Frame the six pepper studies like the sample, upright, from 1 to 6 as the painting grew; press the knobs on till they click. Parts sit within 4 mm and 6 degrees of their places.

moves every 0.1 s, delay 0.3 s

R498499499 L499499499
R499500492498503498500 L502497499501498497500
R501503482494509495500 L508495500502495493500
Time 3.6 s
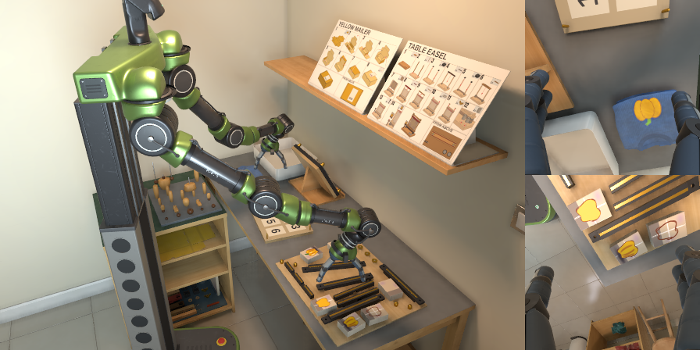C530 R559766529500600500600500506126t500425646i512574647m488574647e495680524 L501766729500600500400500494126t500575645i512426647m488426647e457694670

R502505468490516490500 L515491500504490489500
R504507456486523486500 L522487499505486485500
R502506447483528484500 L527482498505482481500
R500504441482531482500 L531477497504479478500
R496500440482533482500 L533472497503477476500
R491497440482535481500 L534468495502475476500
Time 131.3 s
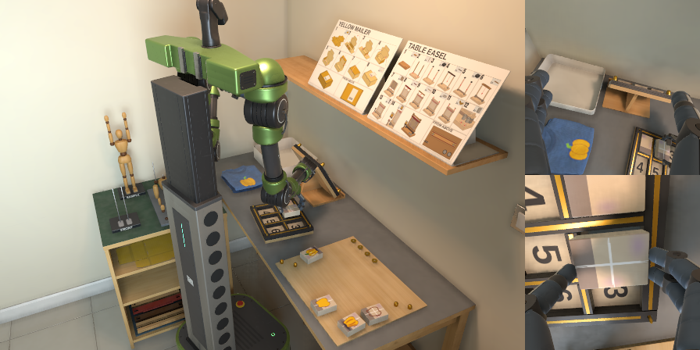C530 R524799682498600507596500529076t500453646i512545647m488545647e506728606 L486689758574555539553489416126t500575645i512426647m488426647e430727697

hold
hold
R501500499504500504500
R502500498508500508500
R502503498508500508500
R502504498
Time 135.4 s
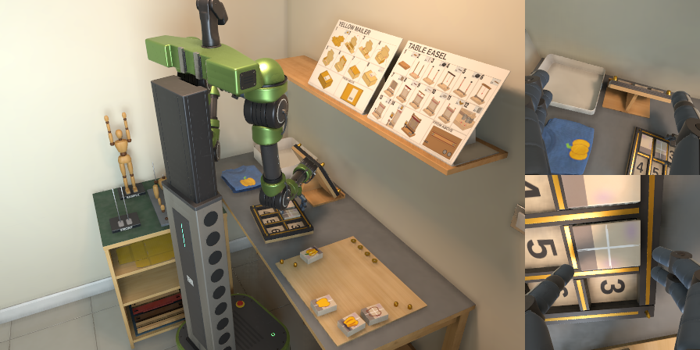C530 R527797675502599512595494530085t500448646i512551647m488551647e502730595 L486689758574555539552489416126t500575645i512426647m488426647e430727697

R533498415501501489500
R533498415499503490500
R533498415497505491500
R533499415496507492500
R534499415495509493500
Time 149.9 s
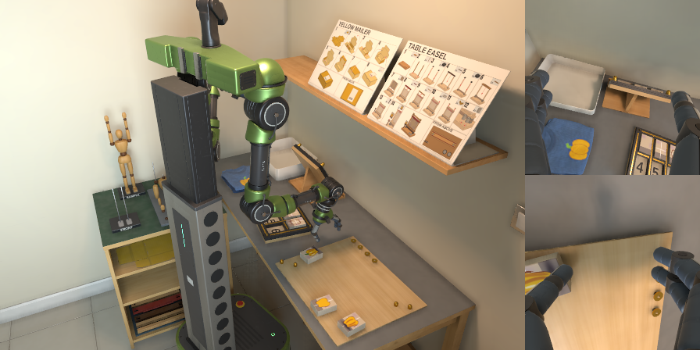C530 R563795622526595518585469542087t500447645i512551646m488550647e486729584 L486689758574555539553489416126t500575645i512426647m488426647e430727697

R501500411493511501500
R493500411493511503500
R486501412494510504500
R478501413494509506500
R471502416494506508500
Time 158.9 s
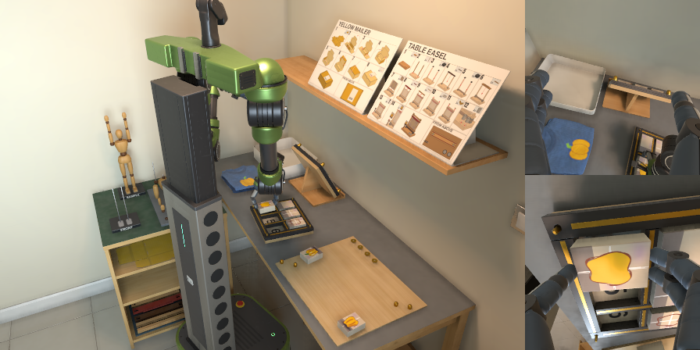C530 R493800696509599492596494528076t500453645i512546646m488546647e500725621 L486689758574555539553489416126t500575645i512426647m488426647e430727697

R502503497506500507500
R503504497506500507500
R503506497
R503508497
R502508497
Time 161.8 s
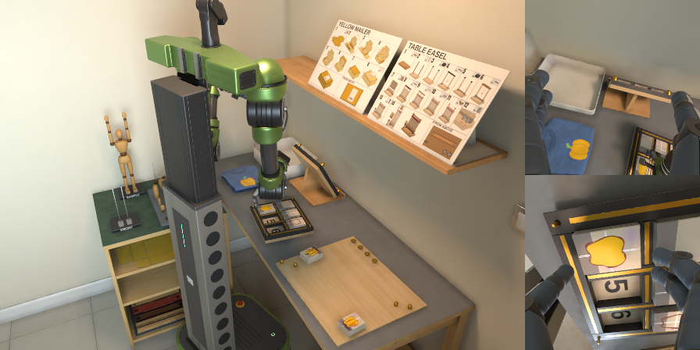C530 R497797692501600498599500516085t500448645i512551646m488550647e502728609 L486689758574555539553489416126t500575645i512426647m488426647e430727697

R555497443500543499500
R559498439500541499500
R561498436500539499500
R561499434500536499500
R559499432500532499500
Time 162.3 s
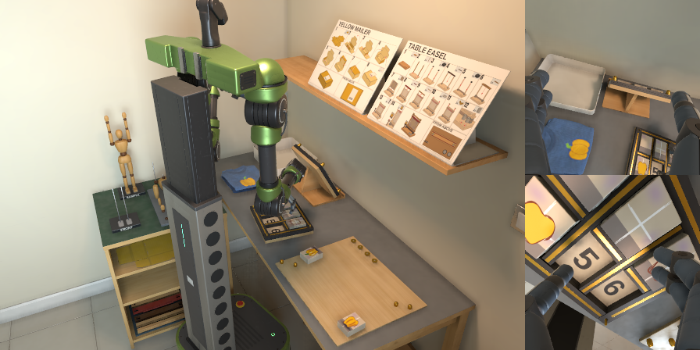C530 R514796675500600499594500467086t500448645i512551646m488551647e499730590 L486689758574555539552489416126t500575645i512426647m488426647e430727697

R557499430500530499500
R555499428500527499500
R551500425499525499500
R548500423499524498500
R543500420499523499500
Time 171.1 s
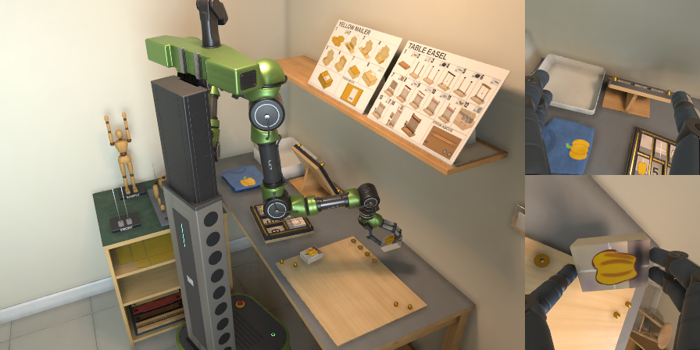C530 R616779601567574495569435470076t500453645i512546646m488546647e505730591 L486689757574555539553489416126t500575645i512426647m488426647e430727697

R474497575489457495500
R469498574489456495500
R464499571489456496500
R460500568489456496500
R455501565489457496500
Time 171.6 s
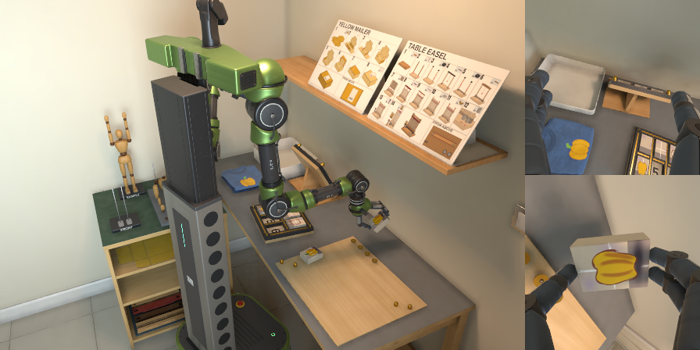C530 R610777629568571521569429516076t500453645i512546646m488546647e503730592 L486689758574555539553489416126t500575645i512426647m488426647e430727697

R451502561488457495500
R447503557488457495500
R445503553488457495500
R442504548488457495500
R440505544488457495500
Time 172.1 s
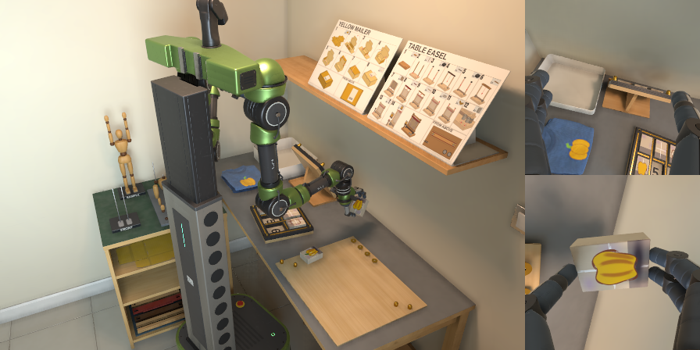C530 R592778659550572547537433564076t500453645i512546646m488546647e501730592 L486689758574555539553489416126t500575645i512426647m488426647e430727697

R438506539488457495500
R436506535487457495500
R435507529487457495500
R435508525487457495500
R435509519487457494500
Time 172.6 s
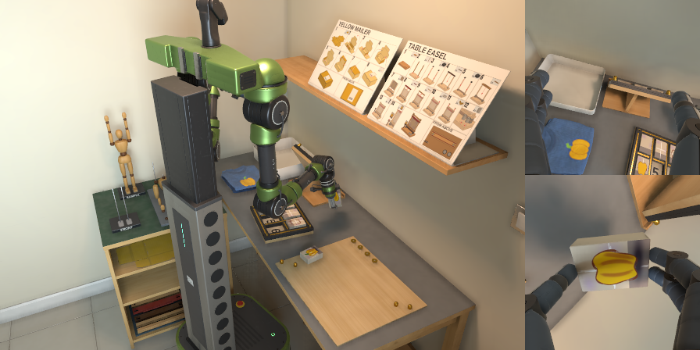C530 R571779675527578556493443582076t500453645i512546646m488546647e500730591 L486689758574555539553489416126t500575645i512426647m488426647e430727697

R435509515486458494500
R436509510486458493500
R438509506486458493500
R440509501486458492500
R441510498485459491500
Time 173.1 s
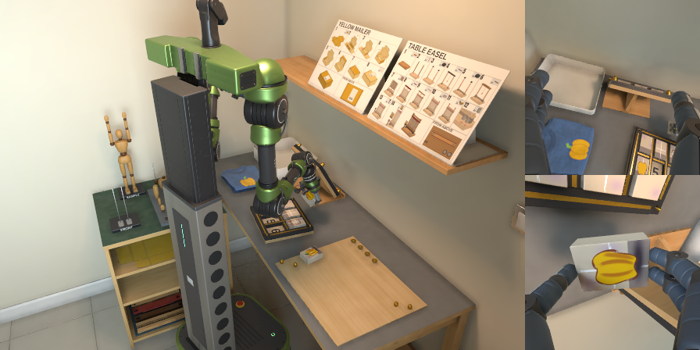C530 R542783685501588548439463570076t500453645i512546646m488546647e499730591 L486689758574555539553489416126t500575645i512426647m488426647e430727697

R444511494485459490500
R446511492485459490500
R449513489485459490500
R453514487486461490500
R459516486487464490500
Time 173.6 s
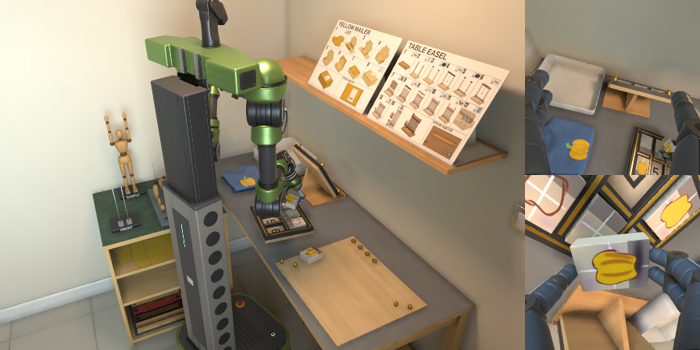C530 R519788685491596526406483531076t500453645i512546646m488546647e499730589 L486689758574555539553489416126t500575645i512426647m488426647e430727697

R466517486489469491500
R475519487491476493500
R483520489494483495500
R490516492496490497500
hold
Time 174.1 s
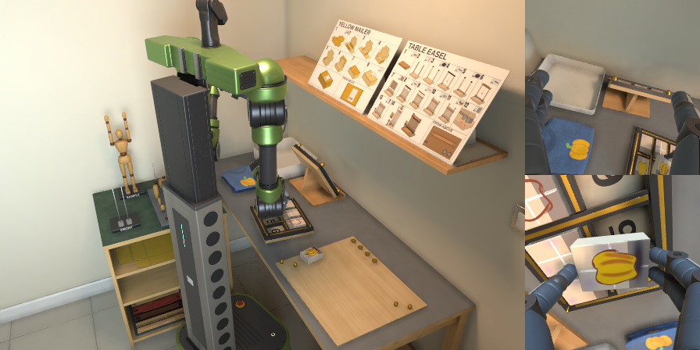C530 R502794679497600505401498484076t500453645i512546646m488546647e499730589 L486689758574555539553489416126t500575645i512426647m488426647e430727697

hold
hold
hold
hold
hold
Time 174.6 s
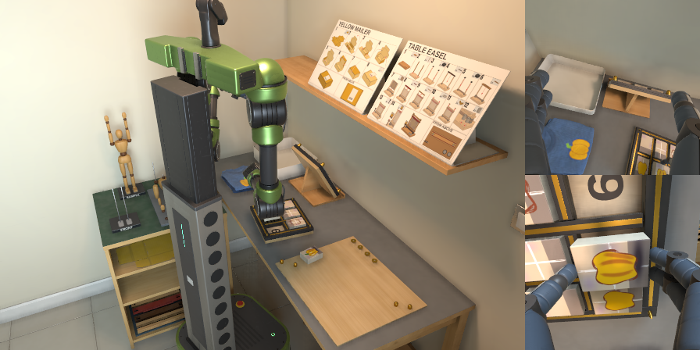C530 R499799677501600500404501472076t500453645i512546646m488546647e499730589 L486689758574555539553489416126t500575645i512426647m488426647e430727697

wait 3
R499500499497500496500
R499501499493500492500
R498503499
R498504500
R498504500498500498500
R497502500
R497501500
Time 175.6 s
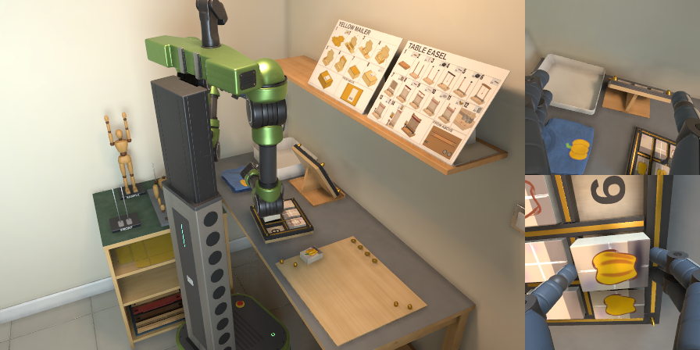C530 R499800677508600494404506472076t500453645i512546646m488546647e498730592 L486689758574555539553489416126t500575645i512426647m488426647e430727697

R498501499
R499502499502500502500
R501503498504500505500
R502503497506500507500
R503504496506500507500
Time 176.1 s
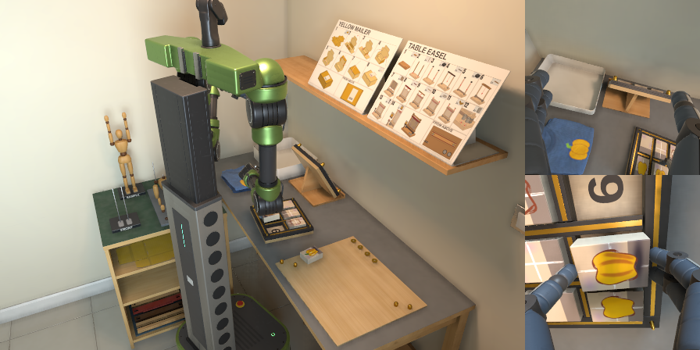C530 R498801677508599494404506472076t500453645i512546646m488546647e498730594 L486689758574555539553489416126t500575645i512426647m488426647e430727697

R503505497505500505500
R503507497
R502508499
R501508499
hold
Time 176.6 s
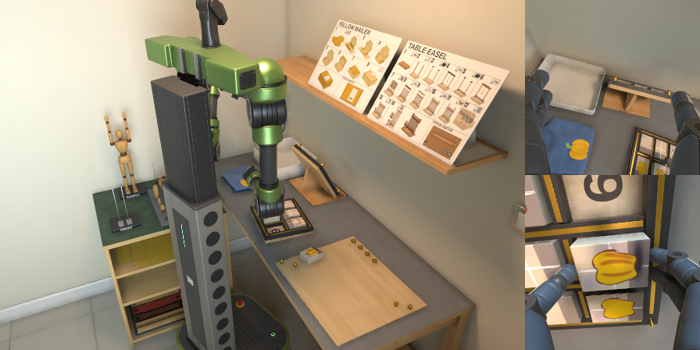C530 R499803677500600500404500472076t500453645i512546646m488546647e499730589 L486689758574555539553489416126t500575645i512426647m488426647e430727697

hold
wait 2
Rt500501500i500499500
Rm500499500
Rt500499500i500501500m500501500
Rt500498500i500502500m500503500
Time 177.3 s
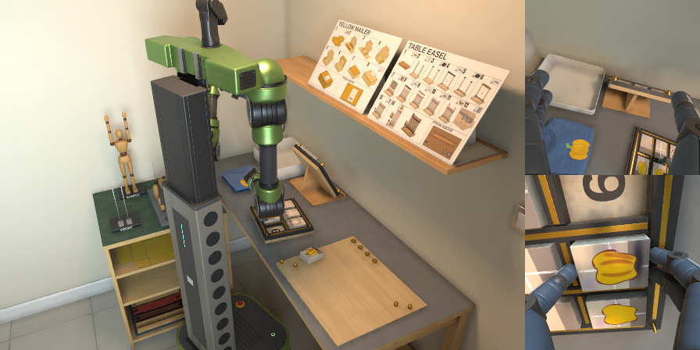C530 R499805677500600501404500472076t500453645i512546646m488546647e499730589 L486689758574555539553489416126t500575645i512426647m488426647e430727697

Rt500496500i500504500m500504500
hold
Rt500497500i500503500
hold
R500499499
R500495499
R500490499
R500483499
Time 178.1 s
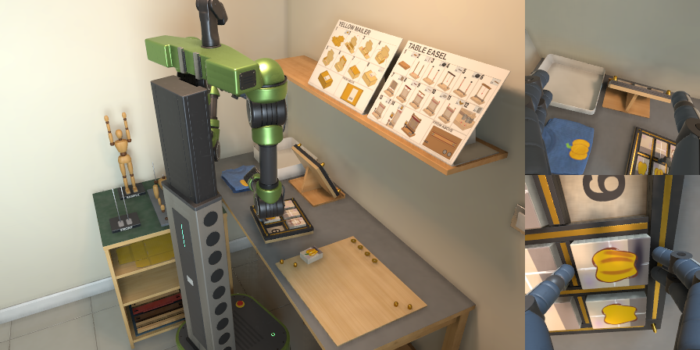C530 R499805677500600501404500472084t500449646i512550647m488550647e499730589 L486689758574555539553489416126t500575645i512426647m488426647e430727697

R502478496500502500500
R511479481500510500500
R522483464500520500500t500504500i500496500m500497500
R533488445500529500500t500505500i500495500m500490500
R541492434500536500500t500505500i500495500
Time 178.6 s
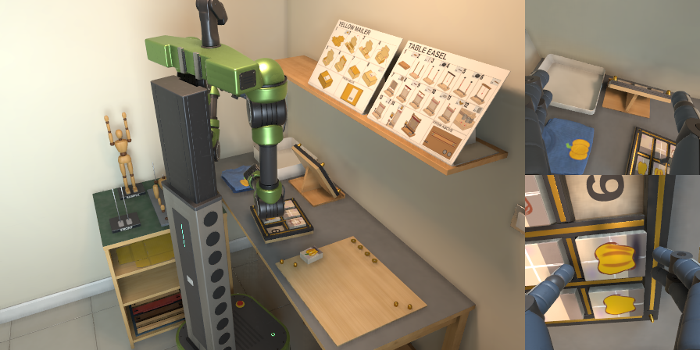C530 R500799676500600501403500475085t500449646i512550647m488550647e499730587 L486689758574555539553489416126t500575645i512426647m488426647e430727697

R545495428499539500500t500505500i500495500m500496500
R546497426499541500500t500505500i500495500m500497500
R546498425499542500500t500501500i500499500m500499500
R546499425499542499500t500504500i500497500m500495499
R545500426499542499500t500502500m500499500
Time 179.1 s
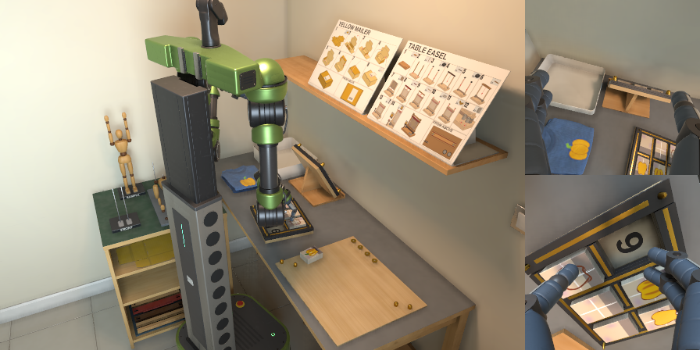C530 R516796653499600501402499519070t500455646i512544647m488542647e499728570 L486689758574555539553489416126t500575645i512426647m488426647e430727697

R544502428499540499500t500504500i500497500m500498500
R539504435499537499500t500501500i500499500m500502500
R534505443499532499500m500501500
R527507456499525499500
R520508467499518499500
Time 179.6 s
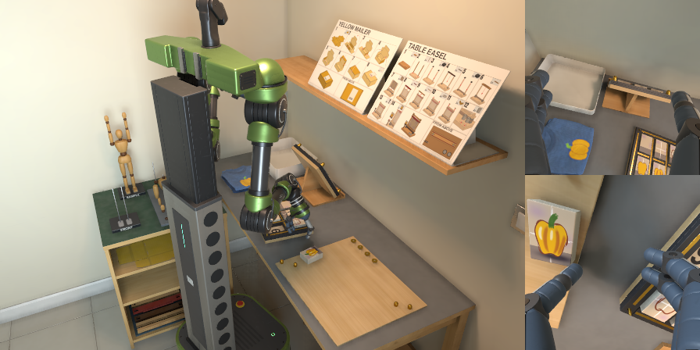C530 R534796625499600500427499568064t500459646i512541647m488539647e485724560 L486689758574555539553489416126t500575645i512426647m488426647e430727697

R512507480500511499500
hold
R503502495
hold
hold
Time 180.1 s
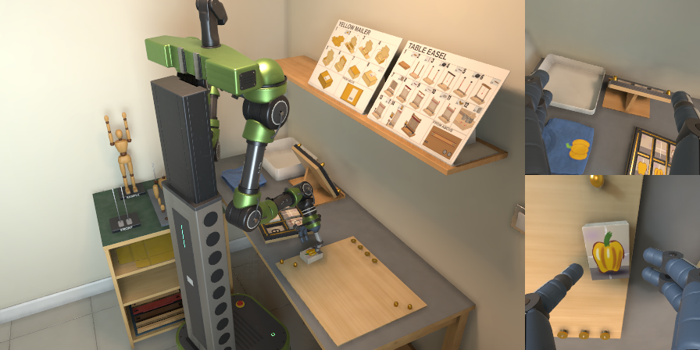C530 R542798613500600500445500583064t500459646i512541647m488540647e477724564 L486689758574555539553489416126t500575645i512426647m488426647e430727697

hold
R500507499i500499500
R500514499499500500500
R500520499
R500522499
R499519499
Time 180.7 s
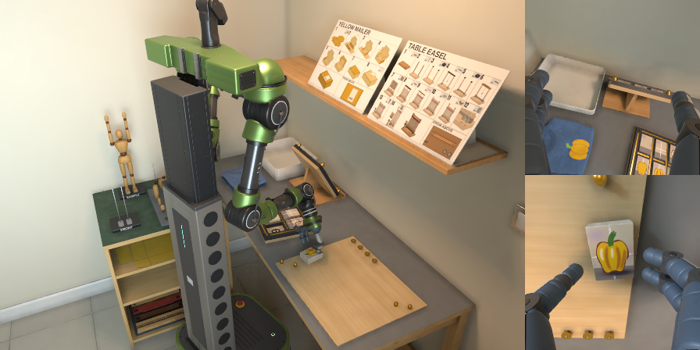C530 R542799613500600500446500584064t500459646i512541647m488540647e476724565 L486689758574555539553489416126t500575645i512426647m488426647e430727697

R499515499
R499509499
hold
hold
Rt500504500i500496500m500496500
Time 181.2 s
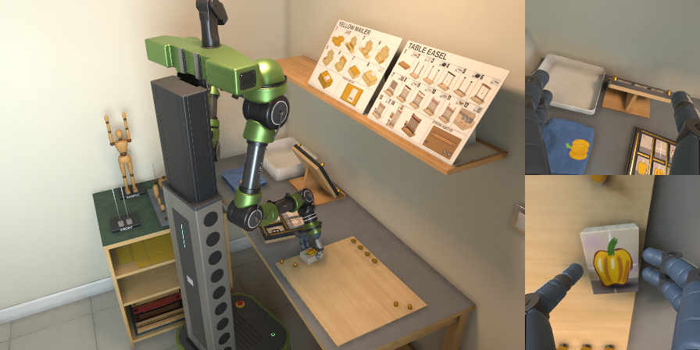C530 R542807613500600499446501584064t500459646i512540647m488540647e478724567 L486689758574555539553489416126t500575645i512426647m488426647e430727697

Rt500505500i500495500m500495500
Rt500501500i500499500m500499500
Rt500504500i500497500m500497500
Rt500507499i500494499m500494499
Rt500510498i500492499m500492499
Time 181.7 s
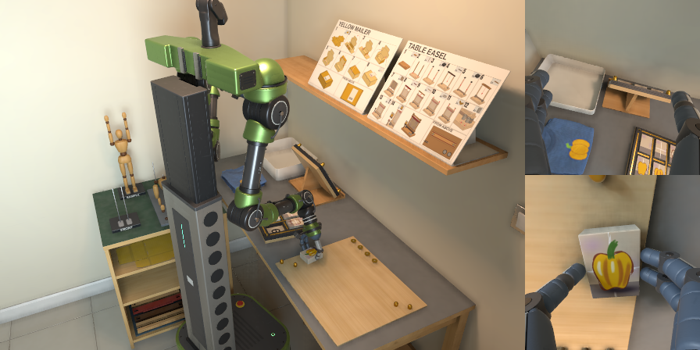C530 R542807612500600499446501584058t500462646i512537647m488537647e478724567 L486689758574555539553489416126t500575645i512426647m488426647e430727697

hold
Rt500508499
Rt500505500i500495500m500495500
Rt500503500i500497500m500497500
Rt500502500
Rt500501500i500499500m500499500
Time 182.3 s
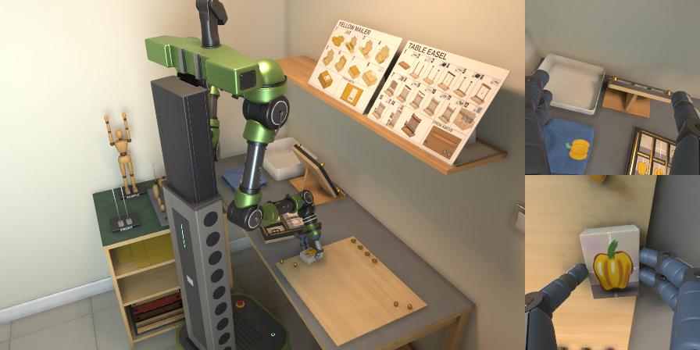C530 R542808612500600499446501584052t500466645i512535646m488535647e478724567 L486689758574555539553489416126t500575645i512426647m488426647e430727697

R500495499
R499490500501500500500t500501500
R498481501502502499500
R496476502505506497500t500501500i500499500
R493474506509511495500m500499500
R490476509513517492500
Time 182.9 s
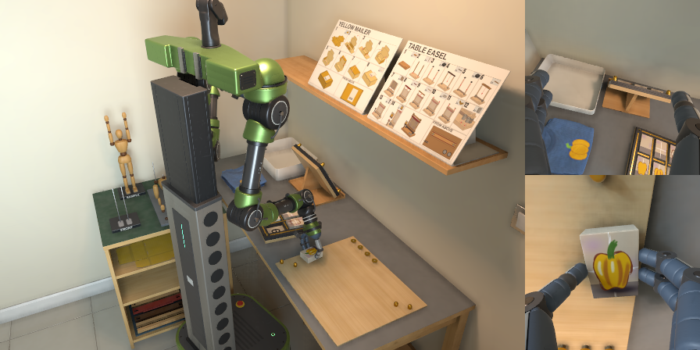C530 R542806613500600500446500584053t500465645i512535647m488535647e478724566 L486689758574555539553489416126t500575645i512426647m488426647e430727697

R487480512516521491500t500501500
R485482515519525490500i500499500
R482485518521528489500
R479487520523531490500t500501500m500499500
R477489523525533491500
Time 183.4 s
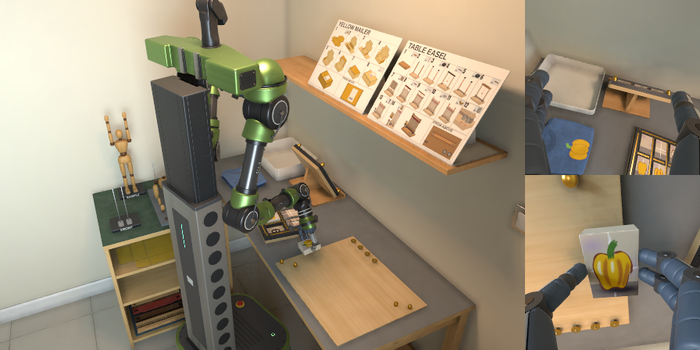C530 R539796617512598515465490593054t500464646i512535647m488535647e474721558 L486689758574555539553489416126t500575645i512426647m488426647e430727697

R477490524526534492500
R476493525526535494500
R476494525525536497500
R477496525525536500500
R478497524524537502500
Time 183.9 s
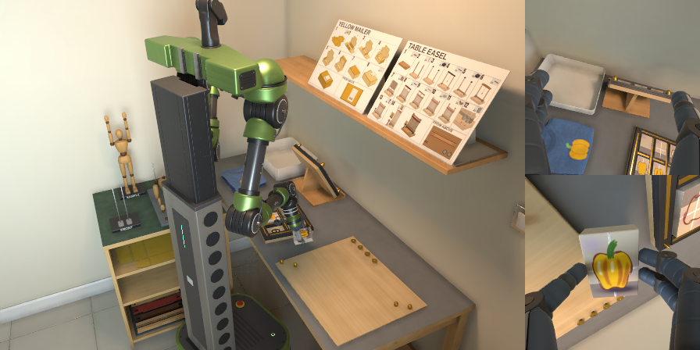C530 R530792626535587536503461592055t500464646i512535647m488535647e481716545 L486689757574555539553489416126t500575645i512426647m488426647e430727697

R479498523522538505500
R480499522521538507500
R482499521519539509500
R483500520518539511500
R484500518516539512500
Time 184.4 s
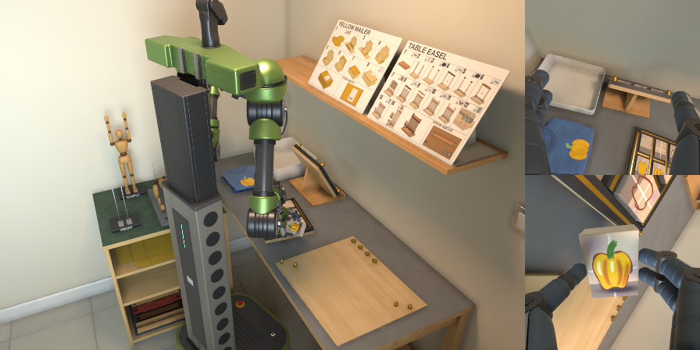C530 R523790635551576540540438567055t500464646i512535647m488535647e494716541 L486689757574555539553489416126t500575645i512426647m488426647e430727697

R485501517515539514500
R486501517514539514500
R487501516513539515500
R488501516512539516500
R488501515512539517500
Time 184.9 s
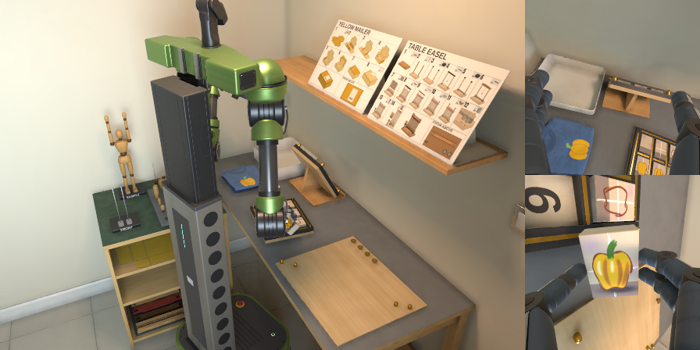C530 R516791643558577526576438517055t500464646i512535647m488535647e500719547 L486689758574555539553489416126t500575645i512426647m488426647e430727697

R489502515511539518500
R490502514510538518500
R490503514509538519500
R491503513509538519500
R491504513508538520500
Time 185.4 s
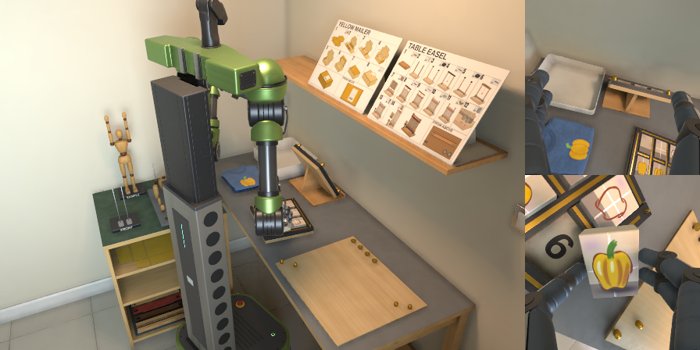C530 R512792649548587510583457465055t500464646i512535647m488535647e498722552 L486689758574555539553489416126t500575645i512426647m488426647e430727697

R492504513508537521500
R492505513507537521500
R492507511506535521500
R493508509505532519500
R494509508504528517500
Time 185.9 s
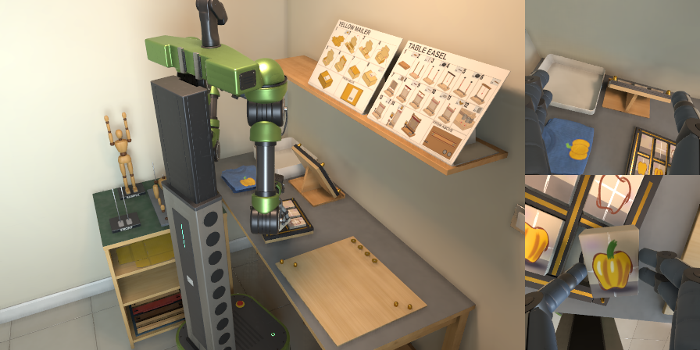C530 R508793654528596500566481427055t500464646i512535647m488535647e496723555 L486689758574555539553489416126t500575645i512426647m488426647e430727697

R495510507503522513500
R497512505503516510500
R498509502
R499505500501505503500
hold
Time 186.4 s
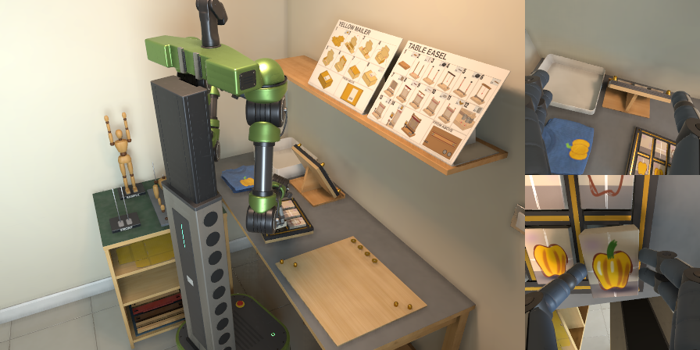C530 R505798658503600499533498406055t500464646i512535647m488535647e492724559 L486689758574555539553489416126t500575645i512426647m488426647e430727697

hold
hold
hold
R499500498506500499500
R499501496510500497500
R499503495510500497500
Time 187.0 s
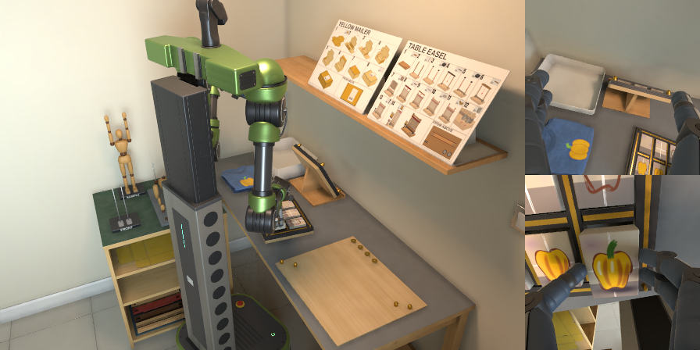C530 R505799658500600500528500404055t500464646i512535647m488535647e492724559 L486689758574555539553489416126t500575645i512426647m488426647e430727697

R499504496507500498500
R499504497
R498503496
hold
R498501497
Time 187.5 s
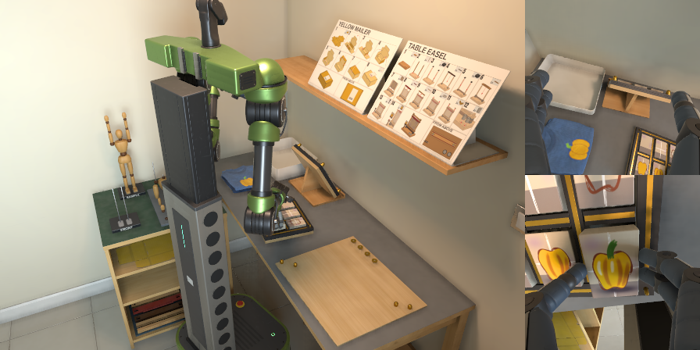C530 R505800657502600510529508405055t500464646i512535647m488535647e491722554 L486689757574555539553489416126t500575645i512426647m488426647e430727697

R499501499497500501500
R500503500494500502500
R500504502492500503500
R501505502492500503500
R501506503494500502500
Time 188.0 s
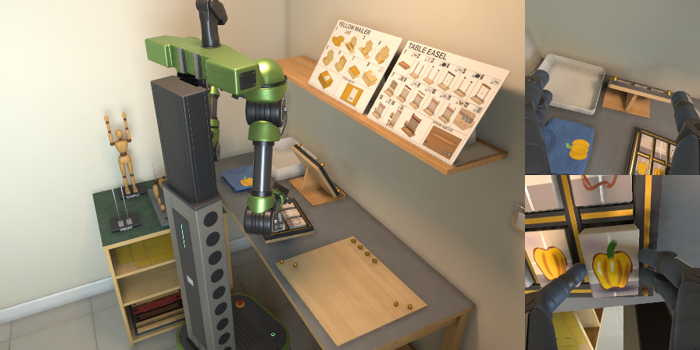C530 R504801657502600509529508405055t500464646i512535647m488535647e491722553 L486689758574555539553489416126t500575645i512426647m488426647e430727697

R501507503
R501508502
R500507501
hold
hold
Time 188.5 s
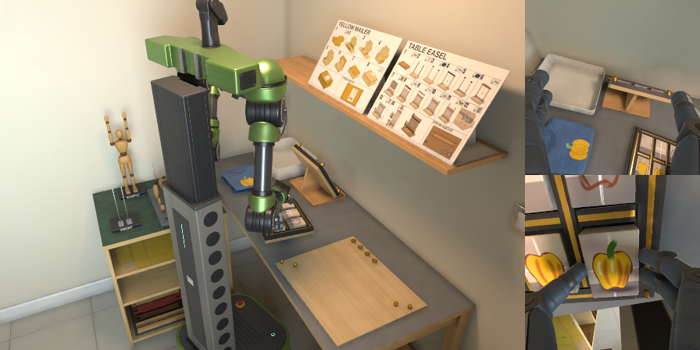C530 R505804658499600500529500404055t500464646i512535647m488535647e492725560 L486689758574555539553489416126t500575645i512426647m488426647e430727697

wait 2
R500500499
Rt500501500i500499500m500499500
Rt500499500i500501500m500501500
Rt500498500i500503500m500503500
Rt500496500i500504500m500504500
Ri500504500m500504500
hold
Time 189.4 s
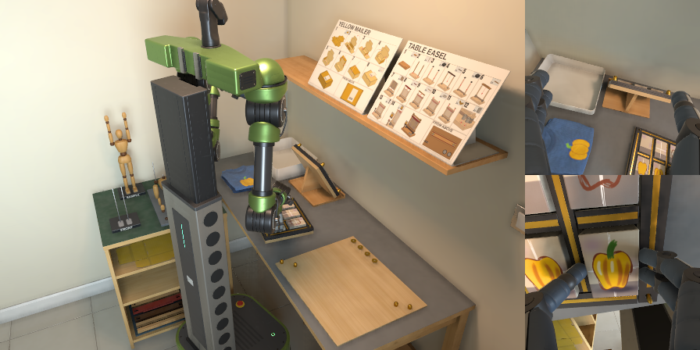C530 R505805658499600500529500404056t500463646i512536647m488536647e492725560 L486689758574555539553489416126t500575645i512426647m488426647e430727697

hold
R499499499
R499495499
R500490499
R500483499
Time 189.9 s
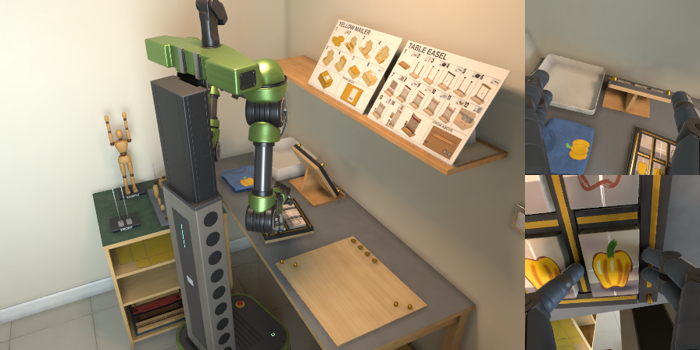C530 R505805658499600500529500404063t500460646i512540647m488540647e492725560 L486689758574555539553489416126t500575645i512426647m488426647e430727697

R503479498500501500500
R520479491500506500500
R541484483500512500500t500504500i500496500m500496500
R563490475500518500500t500512500i500488500m500488500
R576494471500522500500i500488500
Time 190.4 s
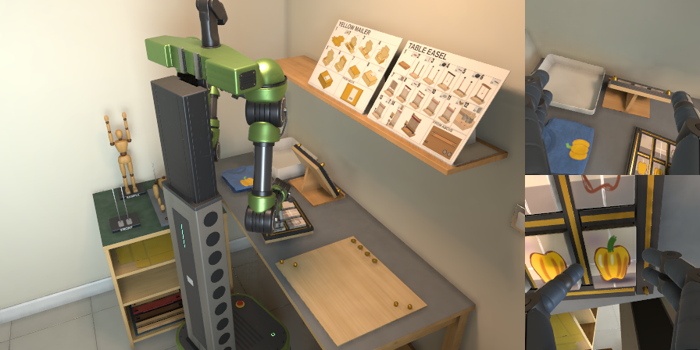C530 R505800658499600500528500404063t500460646i512540647m488540647e492724559 L486689758574555539553489416126t500575645i512426647m488426647e430727697

R583497468499525500500t500512500i500488500m500487500
R586498466499526499500t500503499i500498499m500498499
R588500465499526499500t500506499i500495499m500495499
R588501464499526499500t500502500i500498500m500498500
R588501465499526499500t500504499i500496499m500496499
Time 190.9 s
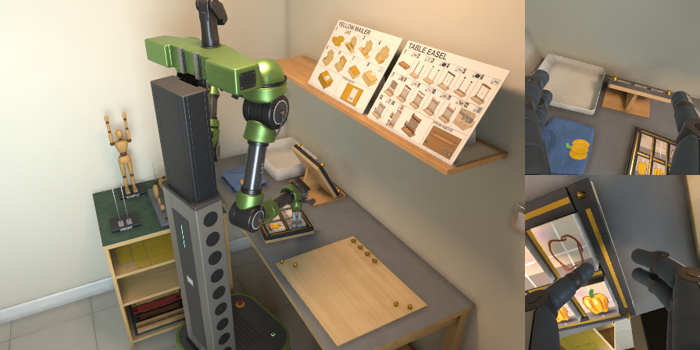C530 R534796648498600500499500400037t500473646i512527647m488526647e478725567 L486689758574555539553489416126t500575645i512426647m488426647e430727697

R588502465499525499500t500502500i500498500m500497500
R587503465499525498500m500498500
R585504466499525498500t500505499i500497500m500497500
R578505468499523499500t500500501i500500501m500500501
R569506472499520499500t500503499i500498499m500497499
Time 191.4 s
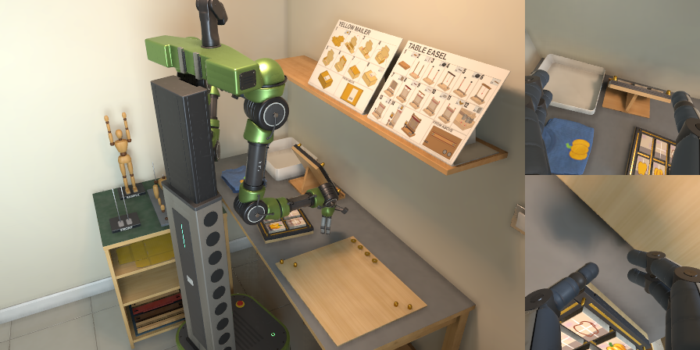C530 R568797636499600500466500406030t500477645i512524646m488523646e485729584 L486689758574555539553489416126t500575645i512426647m488426647e430727697

R554507478500516499500t500498501i500499500m500499500
R540508484500512499500t500499500
R524506490
hold
hold
